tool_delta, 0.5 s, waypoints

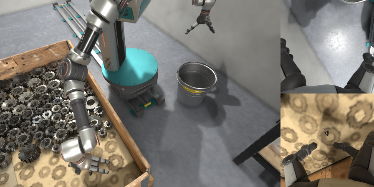R -266 872 251, 0 100 1, 100 0 -1, 41, tips 0 -36 134, 23 102 129, 0 23 131, -23 102 130. L 445 699 1172, 0 100 0, -99 0 -17, 126, tips 0 102 125, 23 -102 129, 0 -102 129, -23 -100 130. Base. Camera 960, 0 77 64, 100 1 0

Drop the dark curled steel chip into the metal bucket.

R500500569500499497485t500513495i500500500m500499500r500500500 L500500500t500500500i500499500m500499500r500498498 B500500500
